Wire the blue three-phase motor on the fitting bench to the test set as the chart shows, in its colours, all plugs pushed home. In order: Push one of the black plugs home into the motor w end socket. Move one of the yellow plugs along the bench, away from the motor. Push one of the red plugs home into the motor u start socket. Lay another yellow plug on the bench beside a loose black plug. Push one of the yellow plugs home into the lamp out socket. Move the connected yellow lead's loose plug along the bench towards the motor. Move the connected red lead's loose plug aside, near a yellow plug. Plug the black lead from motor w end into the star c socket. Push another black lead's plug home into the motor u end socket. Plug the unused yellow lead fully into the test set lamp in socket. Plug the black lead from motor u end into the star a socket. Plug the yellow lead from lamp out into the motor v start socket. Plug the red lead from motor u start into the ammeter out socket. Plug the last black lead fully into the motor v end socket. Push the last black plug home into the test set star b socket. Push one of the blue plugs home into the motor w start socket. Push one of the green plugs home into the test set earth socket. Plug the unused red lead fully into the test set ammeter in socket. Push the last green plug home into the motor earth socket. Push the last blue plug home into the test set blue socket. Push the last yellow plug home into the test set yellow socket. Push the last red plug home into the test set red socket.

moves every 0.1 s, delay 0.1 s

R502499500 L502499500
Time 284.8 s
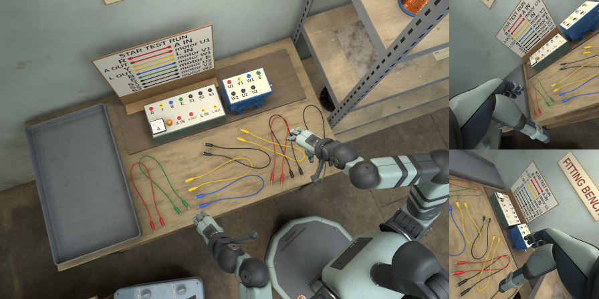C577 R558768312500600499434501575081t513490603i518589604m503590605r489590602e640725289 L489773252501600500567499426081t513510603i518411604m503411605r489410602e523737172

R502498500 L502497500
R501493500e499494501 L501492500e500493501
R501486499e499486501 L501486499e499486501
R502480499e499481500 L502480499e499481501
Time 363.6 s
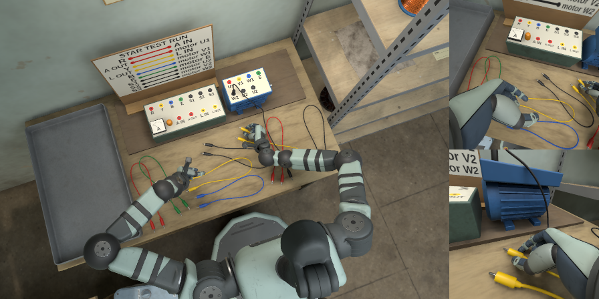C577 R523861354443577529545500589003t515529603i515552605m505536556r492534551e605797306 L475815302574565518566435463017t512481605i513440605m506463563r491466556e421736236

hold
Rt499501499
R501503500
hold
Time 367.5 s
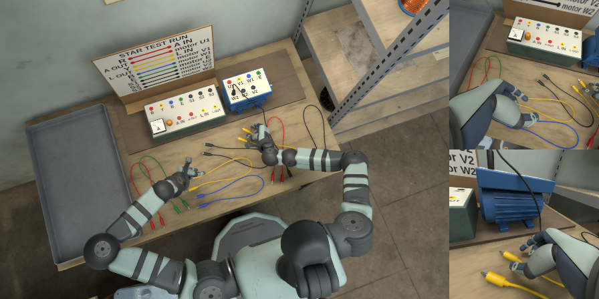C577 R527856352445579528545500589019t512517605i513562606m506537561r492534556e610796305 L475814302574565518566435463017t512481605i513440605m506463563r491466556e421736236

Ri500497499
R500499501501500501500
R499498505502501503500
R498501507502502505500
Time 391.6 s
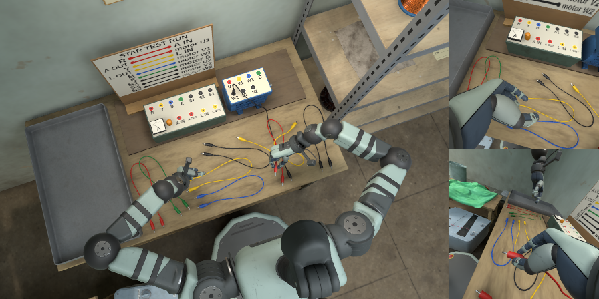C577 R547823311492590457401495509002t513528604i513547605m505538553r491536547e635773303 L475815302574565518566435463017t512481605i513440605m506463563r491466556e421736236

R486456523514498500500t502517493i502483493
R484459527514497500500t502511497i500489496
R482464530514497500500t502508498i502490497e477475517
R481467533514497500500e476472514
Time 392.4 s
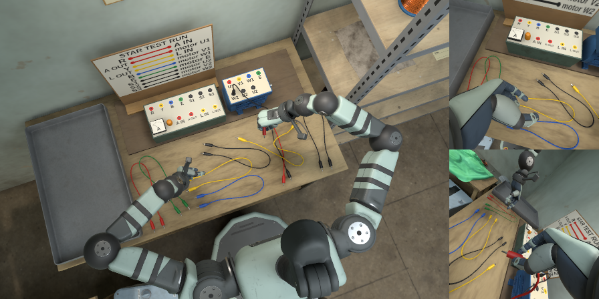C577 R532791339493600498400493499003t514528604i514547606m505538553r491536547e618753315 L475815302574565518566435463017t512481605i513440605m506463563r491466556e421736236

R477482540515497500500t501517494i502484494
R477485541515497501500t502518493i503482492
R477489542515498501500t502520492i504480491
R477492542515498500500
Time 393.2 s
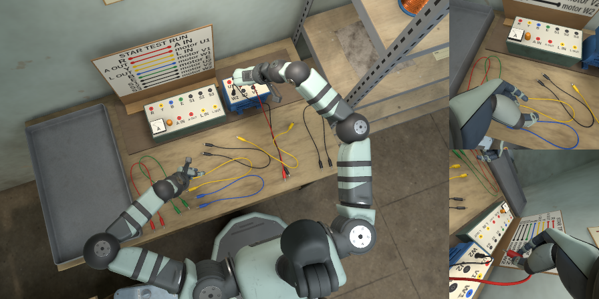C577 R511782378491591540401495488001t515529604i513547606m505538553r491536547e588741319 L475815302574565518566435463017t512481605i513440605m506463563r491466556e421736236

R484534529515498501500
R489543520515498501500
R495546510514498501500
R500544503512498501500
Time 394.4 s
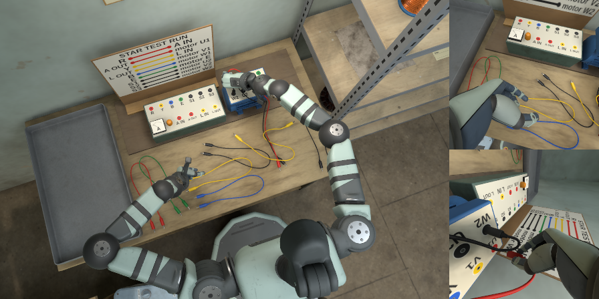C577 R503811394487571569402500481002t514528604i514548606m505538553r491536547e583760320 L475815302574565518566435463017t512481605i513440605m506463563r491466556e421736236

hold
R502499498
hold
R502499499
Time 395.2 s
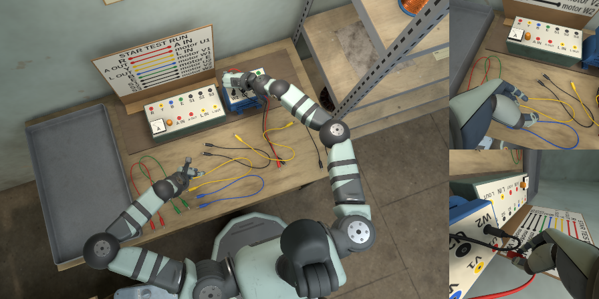C577 R503811394487571569402500481002t514528604i514548606m505538553r491536547e584760320 L475815302574565518566435463017t512481605i513440605m506463563r491466556e421736236

R501508498501500500500e497501499
R501507498 L501499499
R501505498
R501504499
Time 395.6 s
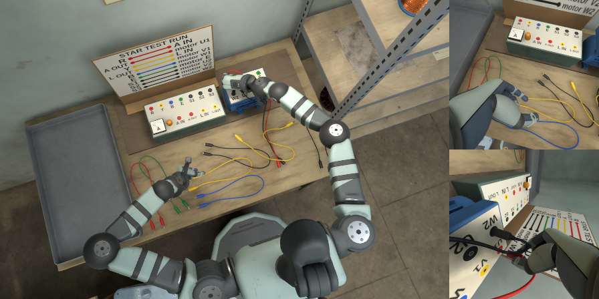C577 R503815394487570570402500481002t514528604i514548606m505538553r491536547e584761320 L475815302574565518566435463017t512481605i513440605m506463563r491466556e421736235

R501503499
R502502499
R502501499
hold
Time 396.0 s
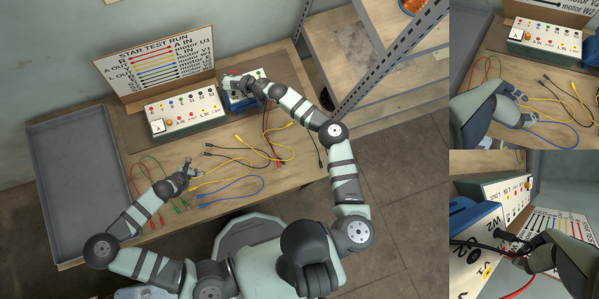C577 R503816394487570570402500481002t514528604i514548606m505538553r491536547e583762320 L475814302574565518566435463017t512481605i513440605m506463563r491466556e421736235

hold
hold
hold
R503501497504500504500
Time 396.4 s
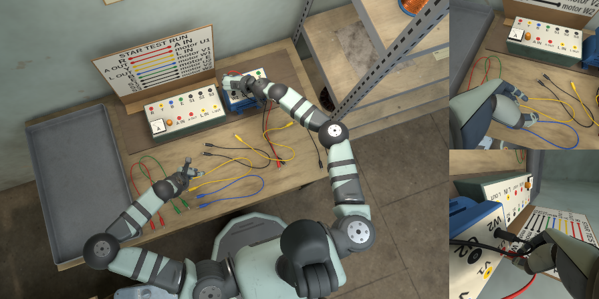C577 R503816394487570570402500481002t513528604i514548606m505538553r491536547e583762320 L475815302574565518566435463017t512481605i513440605m506463563r491466556e421736235

R504501495508500507500
R504500496506500505500t502510497i501489496
Rt502512496i501487495
Rt502510497i501489496
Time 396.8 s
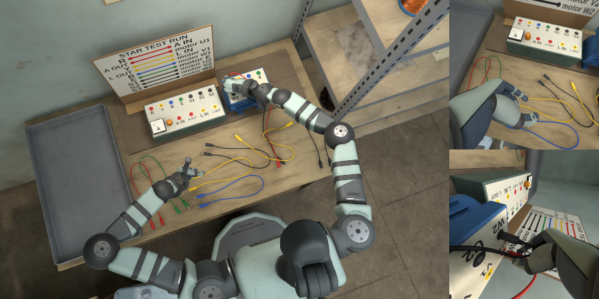C577 R504816393483564575402495481002t513529604i514548606m505538553r491536547e589765320 L475814302574565518566435463017t512481605i513440605m506463563r491466556e421736235

Rt501509498i501490497
hold
Rt501509497
hold
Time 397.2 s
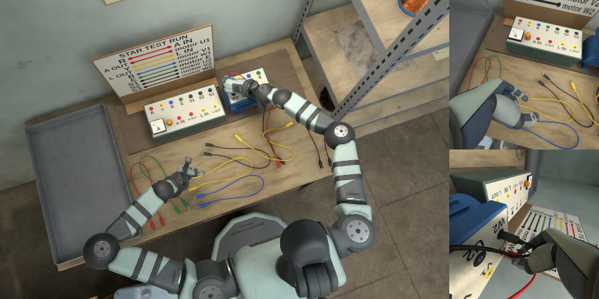C577 R504816393482564575402495481002t514528604i513548606m505538553r491536547e589765320 L475815302574565518566435463017t512481605i513440605m506463563r491466556e421736236

hold
R502501499
R503502498
R503503498t502510497i502489496
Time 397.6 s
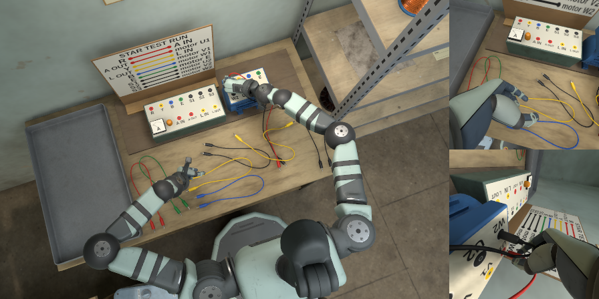C577 R504817393482564575402495481002t514528604i513548606m505538553r491536547e589765320 L475815302574565518566435463017t512481605i513440605m506463563r491466556e421736236

R503504499t502512496i503487495
R502503499t502514496i503485494
R501502499t502516494i503483493
Rt501517494i503480491
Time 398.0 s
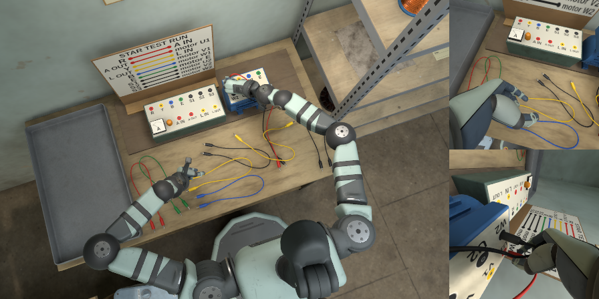C577 R504817392482563575402495481002t514529604i515548606m505538553r491536547e590765320 L475814302574565518566435463017t512481605i513440605m506463563r491466556e421736236

Rt501519493i501478490
hold
hold
Rt503520492
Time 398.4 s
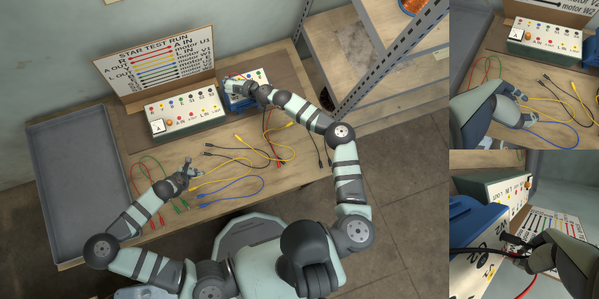C577 R504817392482563575402495481001t512529604i513547606m505538553r491536547e590765320 L475815302574565518566435463017t512481605i513440605m506463563r491466556e421736236

hold
hold
R501500499
R501499499
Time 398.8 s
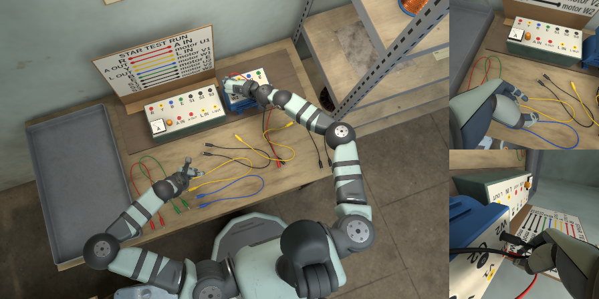C577 R504817392482564575402495481001t511529604i514547606m505538553r491536547e590765320 L475814302574565518566435463017t512481605i513440605m506463563r491466556e421736236

R502500500
R502500501t503517494i503481492
R501501500t503515495i503483493
R500501498t503517494i503481492
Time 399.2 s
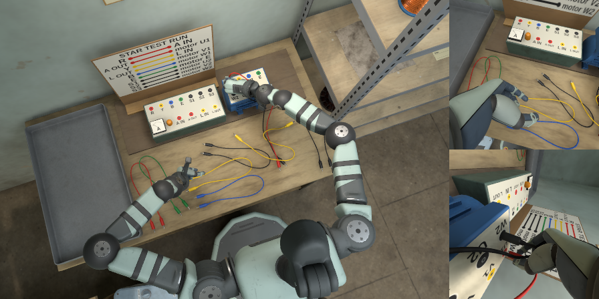C577 R504817392482564575402495481001t512529604i514547606m505538553r491536547e590765320 L475814302574565518566435463017t512481605i513440605m506463563r491466556e421736236

R501502497t503519493i503479491
R502501497t503520492i504478490
R503501498
R504502500
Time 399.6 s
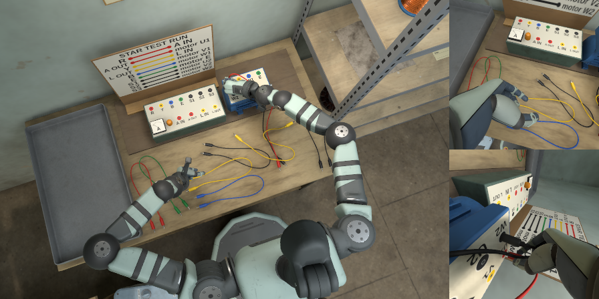C577 R504817392482563575402495481001t511529604i514547606m505538553r491536547e590765320 L475814302574565518566435463017t512481605i513440605m506463563r491466556e421736236

R504502501
R504502502
R502502502
R501503502
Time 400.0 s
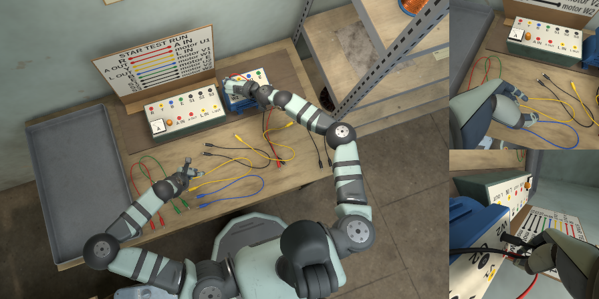C577 R504817392482563575402495481001t511529604i514547606m505538553r491536547e590765320 L475814302574565518566435463017t512481605i513440605m506463563r491466556e421736236

R501502500
R502502498
hold
hold
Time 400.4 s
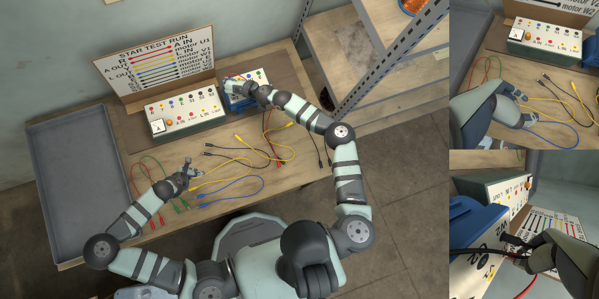C577 R504817392482563575402495481001t511529604i514547606m505538553r491536547e590765320 L475815302574565518566435463017t512481605i513440605m506463563r491466556e421736236

hold
R502500500
hold
R502500501
R502501501
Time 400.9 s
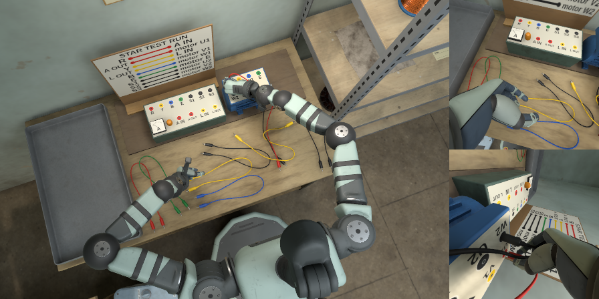C577 R504817392482564575402495481001t511529604i514547606m505538553r491536547e590765320 L475815302574565518566435463017t512481605i513440605m506463563r491466556e421736236

R501501500
R500502498
R501502497
R502502497
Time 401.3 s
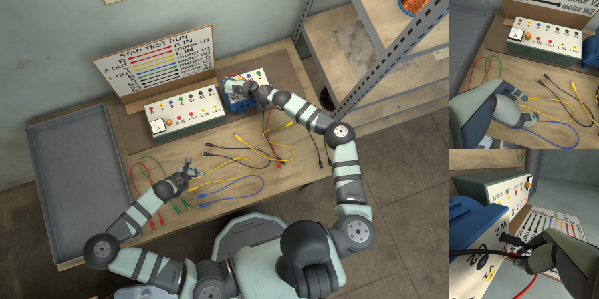C577 R504818392482563575402495481001t511529604i514547606m505538553r491536547e589765320 L475814302574565518566435463017t512481605i513440605m506463563r491466556e421736236

R504502498
R505502499
R505502501
R503502503
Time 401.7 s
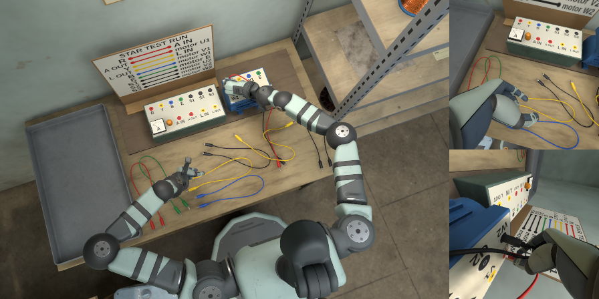C577 R504818391482563575402495481001t511529604i514547606m505538553r491536547e590765320 L475814302574565518566435463017t512481605i513440605m506463563r491466556e421736236

R502503503
R501503502
R501503500
R502502498
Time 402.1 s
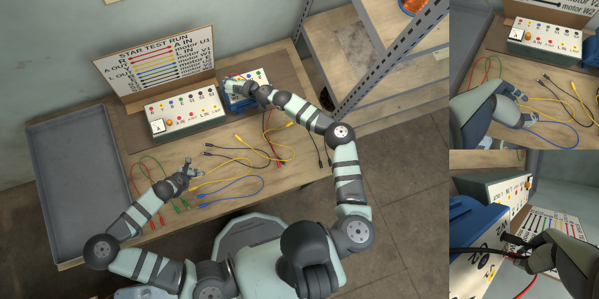C577 R504818392482563575402495481001t511529604i514547606m505538553r491536547e589765320 L475814302574565518566435463017t512481605i513440605m506463563r491466556e421736236

hold
hold
hold
hold
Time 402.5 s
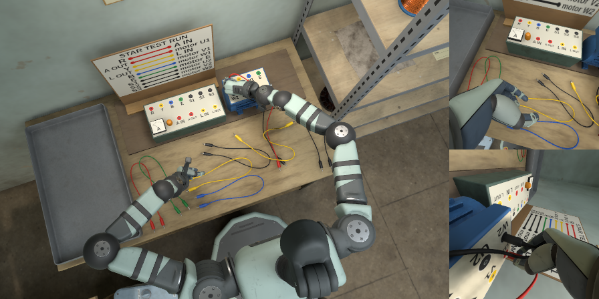C577 R504818392482564575402495481001t511529604i514547606m505538553r491536547e590765320 L475815302574565518566435463017t512481605i513440605m506463563r491466556e421736236

R501498500499500500500t503514495i502485493m500500502r500500502
R501493502497498497500t502504499i500498498m500499505r500498505
R500489504495497495500t501496500i499507499m500498507r500499506
R499487503496498497500t500495500i499508499m500499507
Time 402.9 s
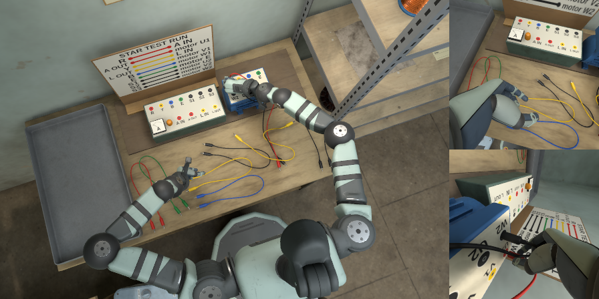C577 R504817393483567573402497479002t513528604i513548606m505537556r492535550e588764320 L475815302574565518566435463017t512481605i513440605m506463563r491466556e421736236

R500490501499499499500t499495500i499508500r500499504
R501495499i500504500r500499503
Rt500499500m500500501
Ri500499500m500500501
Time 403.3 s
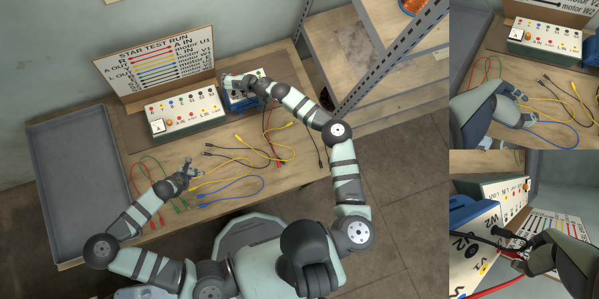C577 R504814393483569571402499478010t512523604i513556605m505537562r492534555e586760321 L475814302574565518566435463017t512481605i513440605m506463563r491466556e421736235

Rt500502500i500500501
Rt500505500i500497500
Ri500496500
Rt500504500i500495500
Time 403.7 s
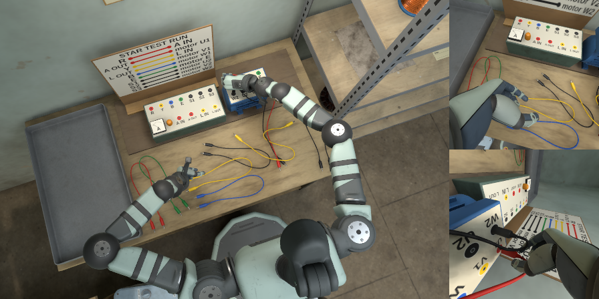C577 R504814394483569571402499478007t513526604i513554605m505537562r492534555e586760321 L475815302574565518566435463017t512481605i513440605m506463563r491466556e421736235

Rt500504500i500496500
Rt500504500i501495500
Rt500504500i501495500
Rt500504500i501495500
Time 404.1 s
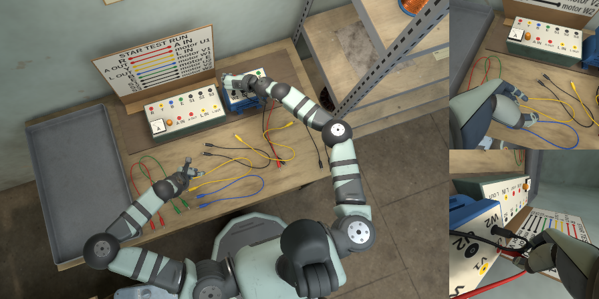C577 R504814394483569571402499478000t512530604i513549606m505537562r492534555e586760321 L475814302574565518566435463017t512481605i513440605m506463563r491466556e421736235

Rt500501500i500498500
Rt501505498i501495498m500500499r500500499
Rt501509496i501491496m500500497r500500497
Rt502510496i502490496
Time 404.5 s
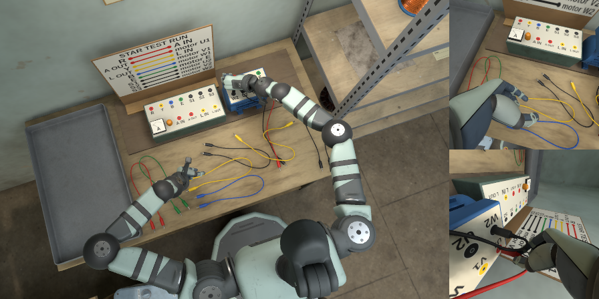C577 R504814394483568571402499478000t512532604i514546605m505537562r492534555e586760321 L475814302574565518566435463017t512481605i513440605m506463563r491466556e421736235

R501500499t501509497i501491497m500500497
Rt501507498m500500497r500500498
Rt501507498i501492497r500500498
Rt501508497i501491496m500500497r500500498
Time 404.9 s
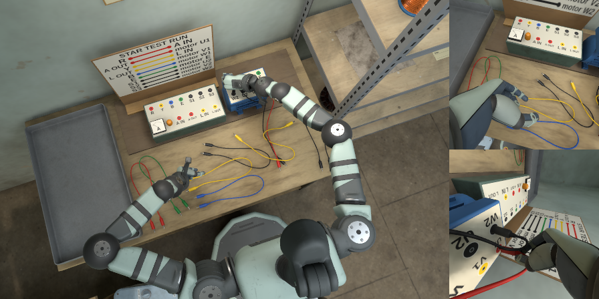C577 R504814394483568571402498478000t513536603i514542604m506537558r492534552e585760321 L475815302574565518566435463017t512481605i513440605m506463563r491466556e421736235

Rt502509497i502490496r500500498
Rt502510496m500500497r500501498
Rr500501498
Rm500500498
Rt502505498i500494497m500500501r500500501
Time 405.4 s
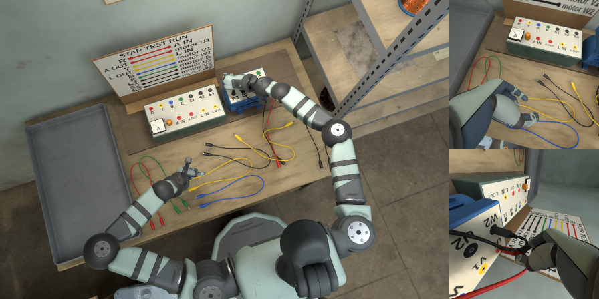C577 R504814394483568571402498478000t512536603i515543605m506537554r492534549e585760321 L475814302574565518566435463017t512481605i513440605m506463563r491466556e421736235

Rt501496501i499504500m500500505r500499504
Rt501489502i498511501m500500507r500498506
Rr500500505
Rt501491501i499508501m500500502r500500503
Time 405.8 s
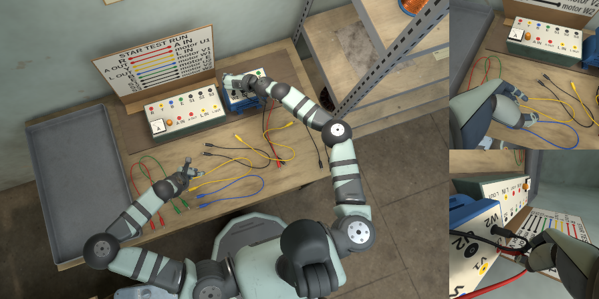C577 R504814394483569571402499478000t512533604i514547605m506536558r492533552e585760321 L475815302574565518566435463017t512481605i513440605m506463563r491466556e421736235

Rt501494500i499503500m500500502r500501502
hold
Rt500499500
Rt500501500
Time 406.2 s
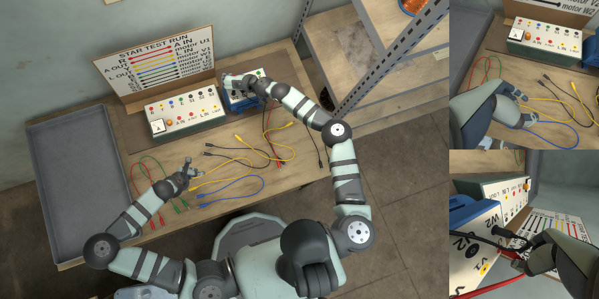C577 R504814394483569571402499478009t513523605i513554606m506537562r492534555e585760321 L475815302574565518566435463017t512481605i513440605m506463563r491466556e421736235

hold
R502499496
R503499494t500502500i500498500
Rt500505500i501494500
R501499497t500505500
